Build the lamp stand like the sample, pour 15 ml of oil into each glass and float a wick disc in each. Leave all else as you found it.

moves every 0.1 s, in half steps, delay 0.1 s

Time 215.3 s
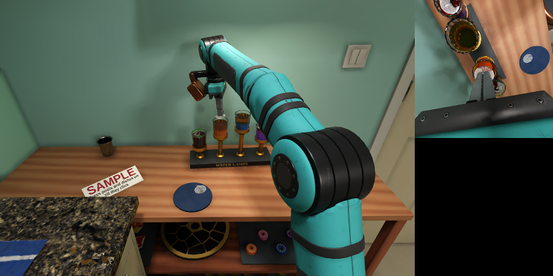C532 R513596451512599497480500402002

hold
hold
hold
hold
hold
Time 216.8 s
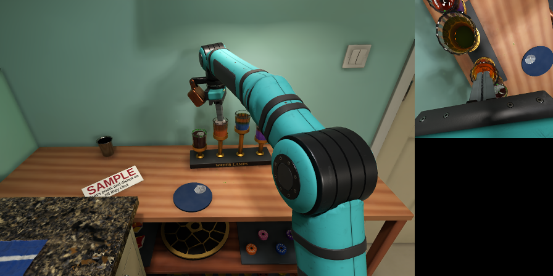C532 R513602451512599497480500402010

hold
hold
hold
hold
hold
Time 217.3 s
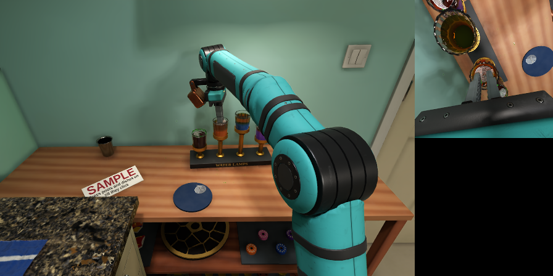C532 R513603451512599497480500402013

hold
hold
R502482498
R502466498
R502444498
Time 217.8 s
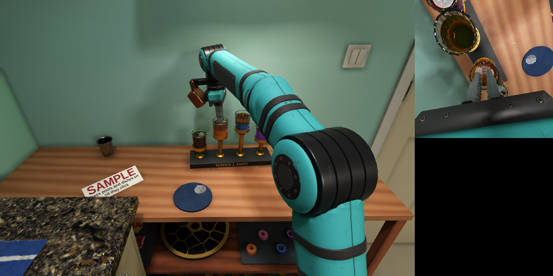C532 R513602451512599497480500402013

R502434498
R501440494
R498456490500502500503
R494482479501506504500
R486506464501508506503
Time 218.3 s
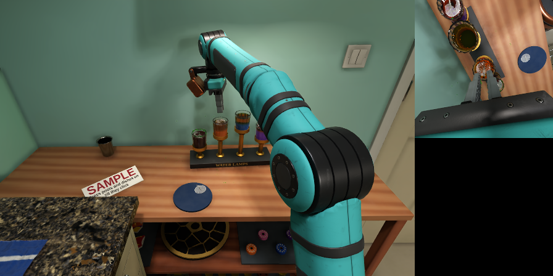C532 R512591450512599497480500402016

R477526443502512510500
R466540426505516513505
R459550411506520517500
R456558402505522519504
R457568402505520517500
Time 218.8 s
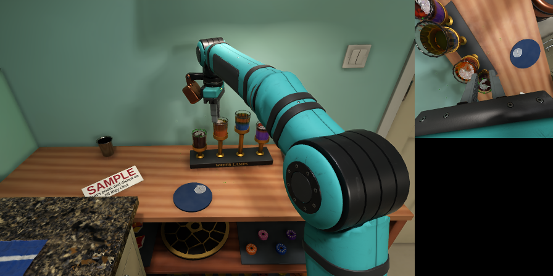C532 R507597438504600499470500405024

R458576404506520517503
R459582411506520517500
R463588416506518515503
R467594423507516515500
R469598428506516513500
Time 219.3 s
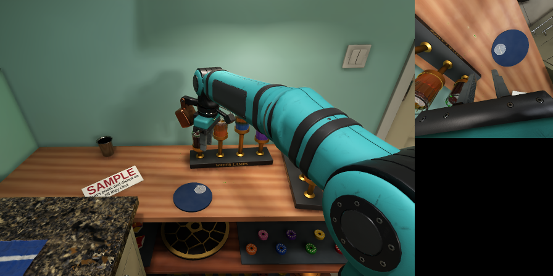C532 R498614419492600504456500410034

R476592440505514511500
R480584452505510509500
R486566469503506505500
R493548481502504503503
R498526489
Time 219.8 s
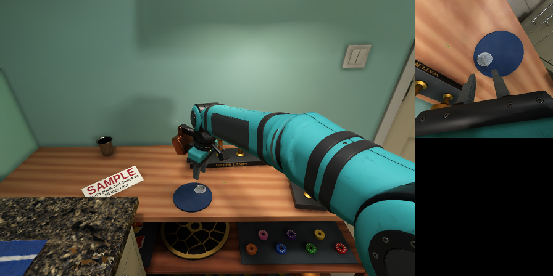C532 R492634407486599508448500414034

hold
R501500497
hold
hold
hold
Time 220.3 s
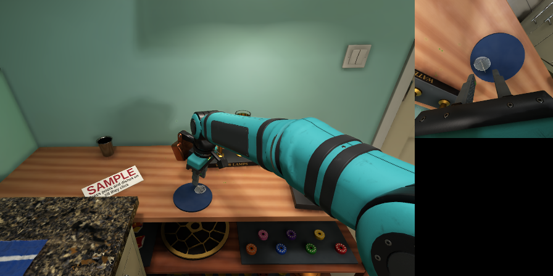C532 R491637406485599509447500415037

hold
hold
hold
hold
hold
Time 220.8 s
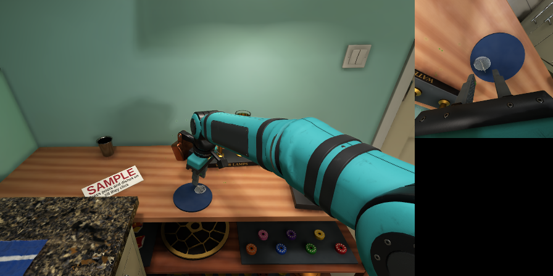C532 R491637406485599509447500415037

hold
hold
hold
hold
hold
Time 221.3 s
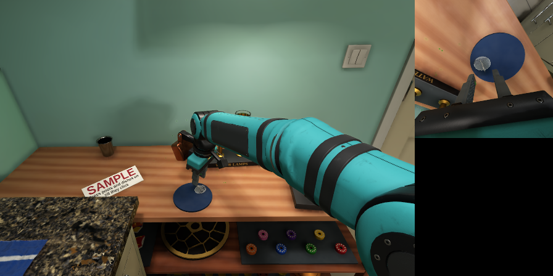C532 R491637406485599509447500415037

hold
hold
hold
hold
hold
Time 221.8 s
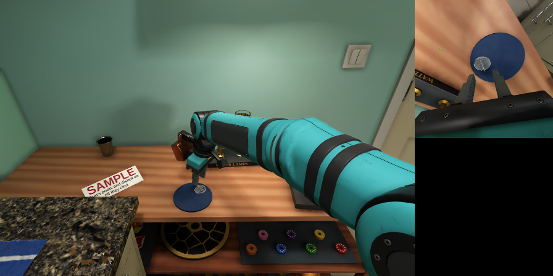C532 R491637406485599509447500415037

hold
hold
R502506499
R503516498
R503530498
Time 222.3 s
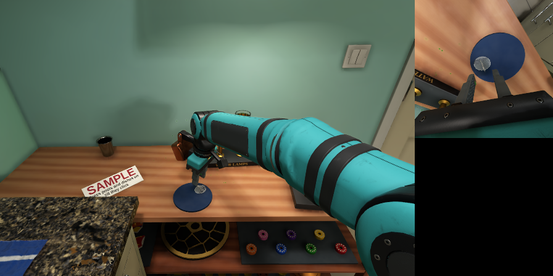C532 R491637406485599509447500415037

R503536498
R501534497
R502526499
R501516497
hold
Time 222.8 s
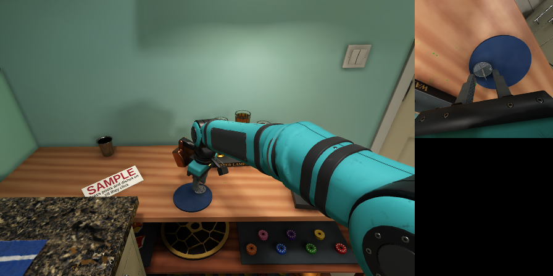C532 R492644406485599509447500415037

hold
R502498499500500500463
hold
hold
hold
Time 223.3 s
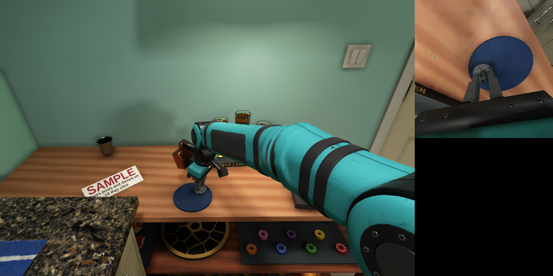C532 R492646406485599509447500415017

hold
hold
hold
hold
hold
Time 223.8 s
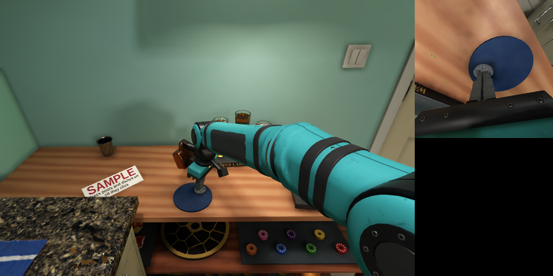C532 R492646406485599509447500415002

hold
hold
hold
hold
R502482499
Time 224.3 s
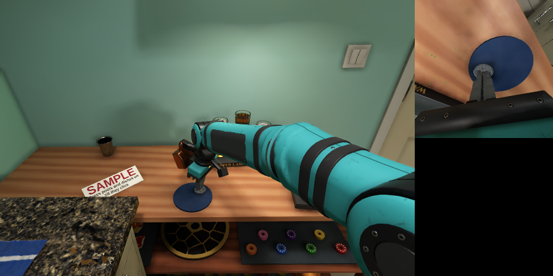C532 R492646406485599509447500415002

R502464499
R506438501501504502500
R512420504501508502500
R526400512501516502500
R540390517501524502500
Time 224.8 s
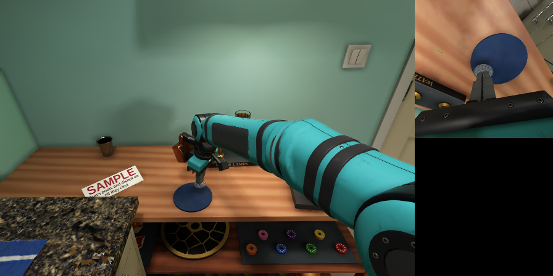C532 R492637406485598509446500416002

R550384524501532504500
R556386528501536504500
R563392536501540504500
R566400542503542503500
R569410550503544503500
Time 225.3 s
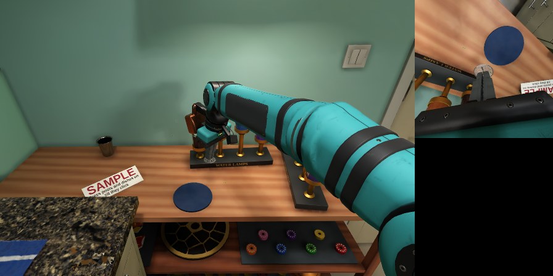C532 R501616411485598513430498428002

R567418554503544503500
R566428562503544502500
R567434567505544503500
R568440572505544503500
R569444574505544503500
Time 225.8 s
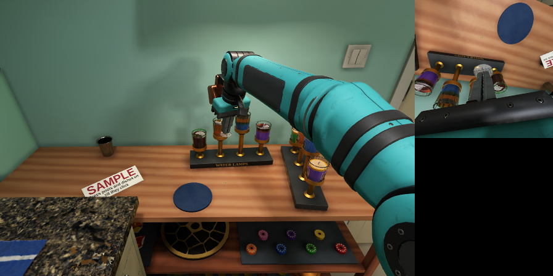C532 R516597424488597520410497457002

R567446580504542501500
R563450585504540501500
R552458583504534501500
R538470578504524501500
R524490564502516500500
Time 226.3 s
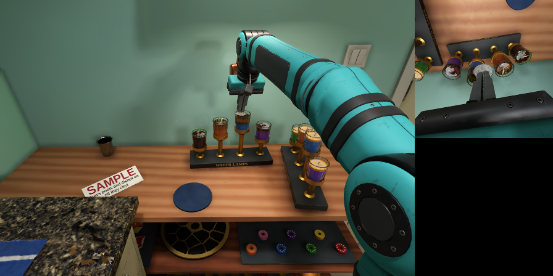C532 R529587440492597525401496484002

R515506550
R508520531502504500500
R503526516
R502520504
hold
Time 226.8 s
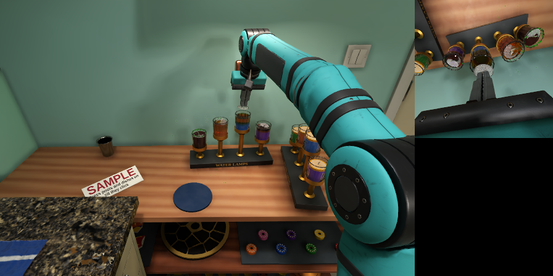C532 R534588452495596527400496494002

hold
hold
R500498498
hold
hold
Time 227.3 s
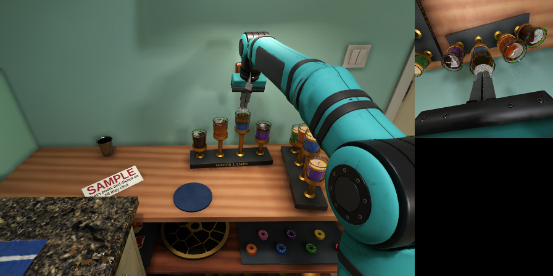C532 R534589453494596527400496494002

hold
hold
hold
hold
hold
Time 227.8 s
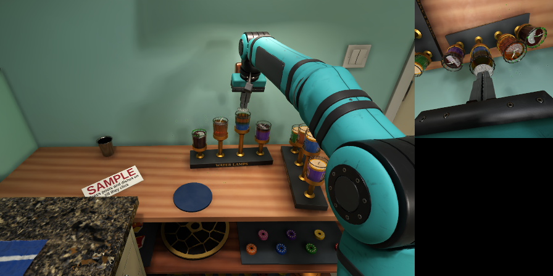C532 R534589453494596527400496494002

hold
hold
hold
hold
hold
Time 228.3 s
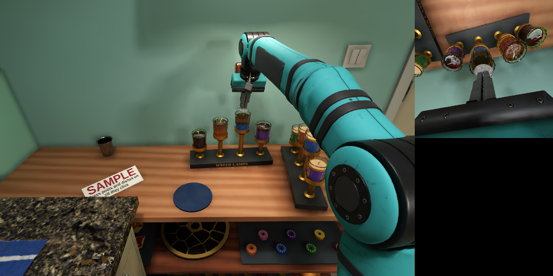C532 R534589453494596527400496494002

hold
hold
hold
hold
R500506498498500494500
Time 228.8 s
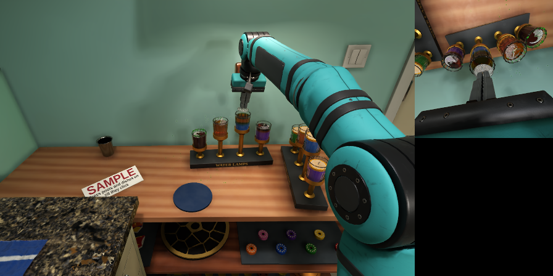C532 R534589453494596527400496494002

R502516498495500488500
R500526498495500486500
R500528498
R500524498
R502520498500500498511
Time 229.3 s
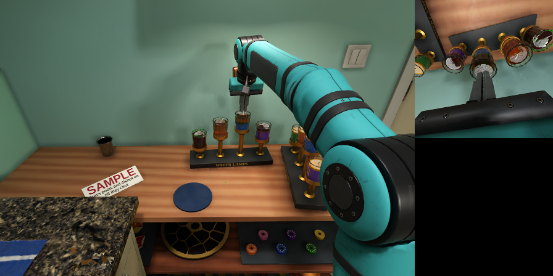C532 R534593453501597524400502494002

hold
hold
hold
hold
hold
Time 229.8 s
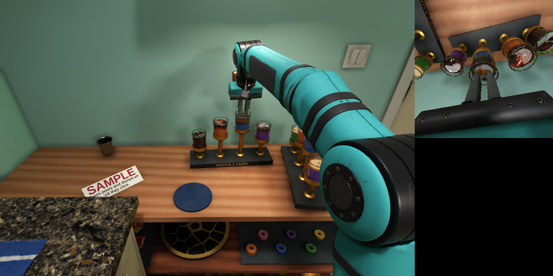C532 R534596453502597524400503494013

hold
hold
hold
hold
R500484498
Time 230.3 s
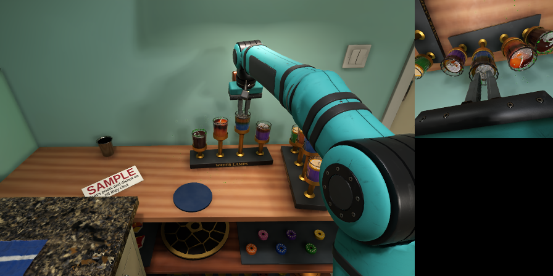C532 R534596453502597524400503494013

R500466496
R500442494
R500428492502500500510
R499428482504500500500
R498438470508500500521
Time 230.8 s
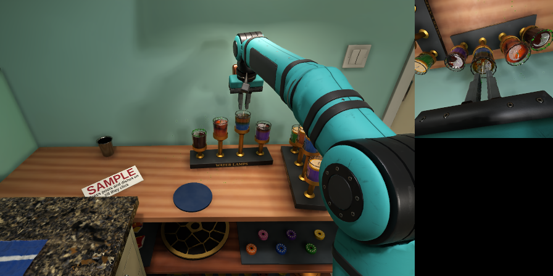C532 R534590452502597524400503494013

R497452448514500503500
R496458430518500505522
R497462412522500505500
R495460406524500505513
R497466412522500503500
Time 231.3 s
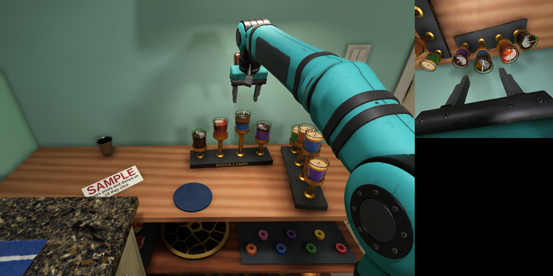C532 R533578441500594534400502494062

R498474428518500503505
R499496448512500503500
R498514464508500502500
R499528476506500502500
R499532486
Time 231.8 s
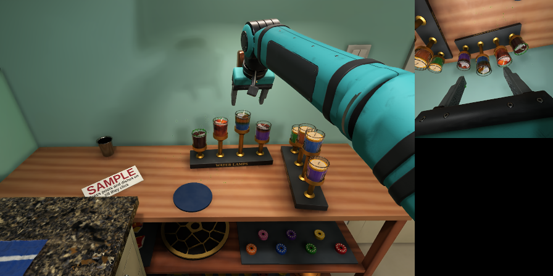C532 R532575427498589546400500495079

R500522494
R500510496
hold
hold
hold
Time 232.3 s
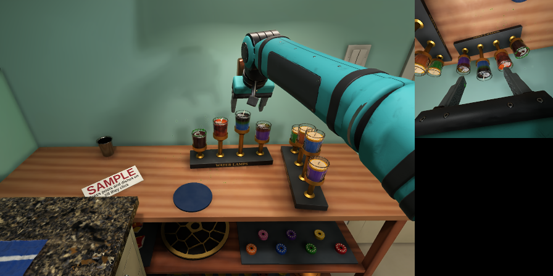C532 R532579425497588547400500495079

hold
hold
hold
hold
hold
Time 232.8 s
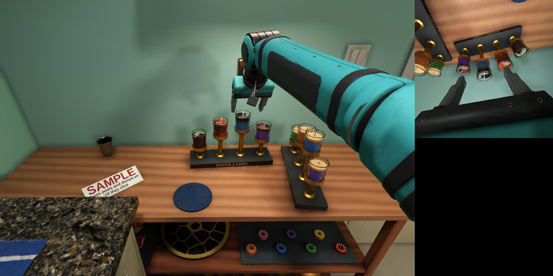C532 R532579425497588547400500495079

hold
hold
hold
hold
hold
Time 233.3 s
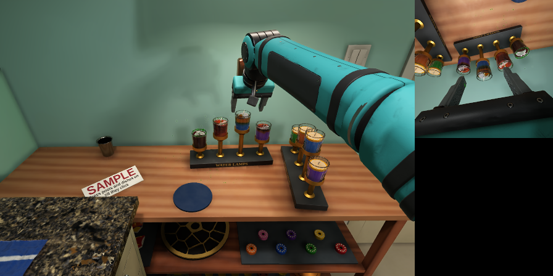C532 R532579425497588547400500495079

hold
hold
hold
hold
hold
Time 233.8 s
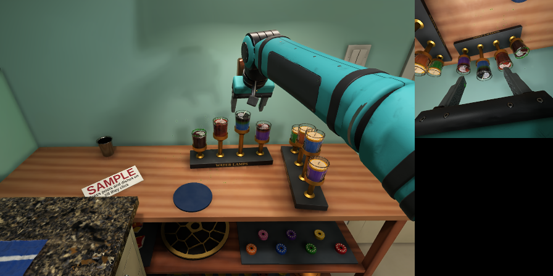C532 R532579425497588547400500495079

hold
hold
hold
hold
hold
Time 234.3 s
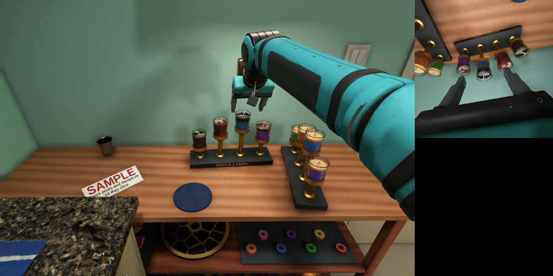C532 R532579425497588547400500495079

hold
hold
hold
hold
hold
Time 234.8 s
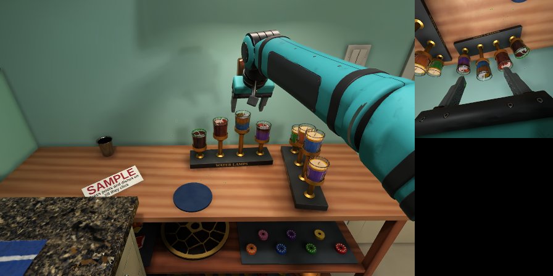C532 R532579425497588547400500495079

hold
hold
hold
hold
hold
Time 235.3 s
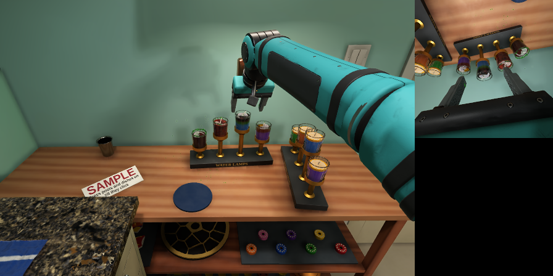C532 R532579425497588547400500495079

hold
hold
hold
hold
hold
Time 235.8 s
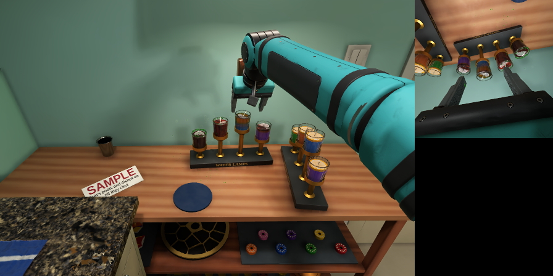C532 R532579425497588547400500495079

hold
hold
hold
hold
hold
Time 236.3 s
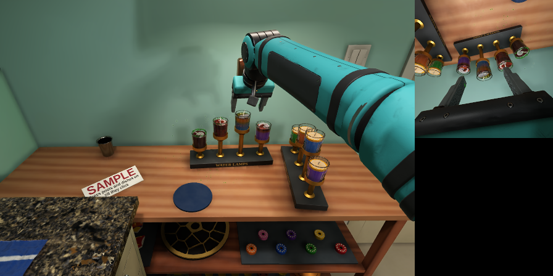C532 R532579425497588547400500495079

hold
hold
hold
hold
hold
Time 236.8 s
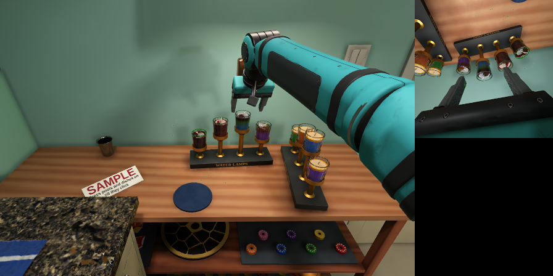C532 R532579425497588547400500495079

hold
hold
hold
hold
hold
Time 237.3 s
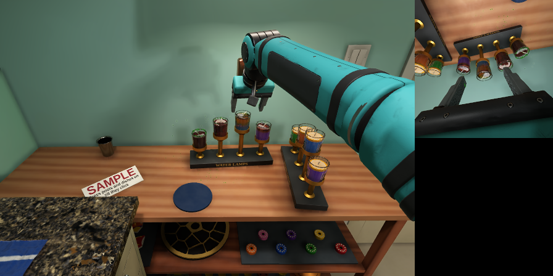C532 R532579425497588547400500495079

hold
hold
hold
hold
hold
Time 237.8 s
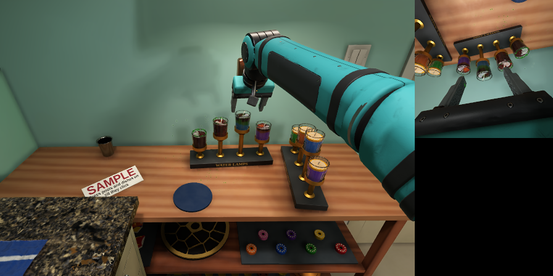C532 R532579425497588547400500495079

hold
hold
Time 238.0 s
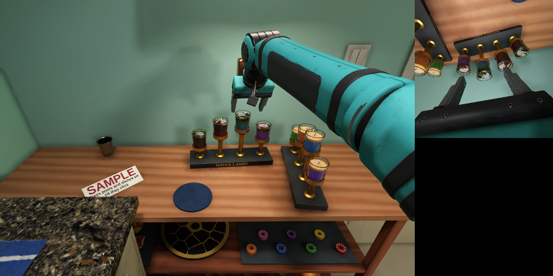C532 R532579425497588547400500495079

hold
hold
hold
hold
hold
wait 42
done
